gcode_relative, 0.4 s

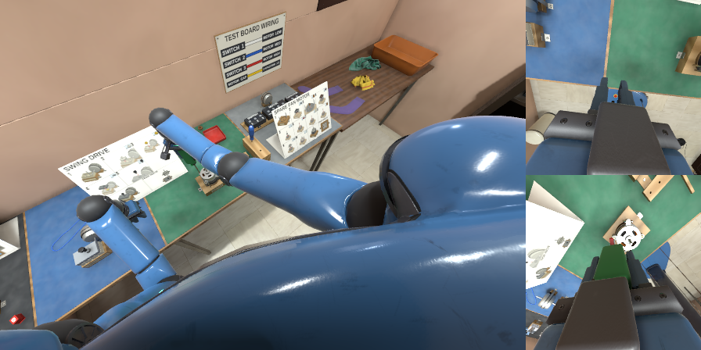R 645 104 1099, 7 -3 -100, -40 -92 0, 46. L 462 354 1048, 20 5 -98, 21 -98 0, 22. Base. Camera 91 -25 1740, 45 -19 -87, -39 -92 0

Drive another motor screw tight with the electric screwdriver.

T1 G91 G1 X0.1 Y0.5 Z-9.3 A0.0 B0.0 C0.0 S36.5
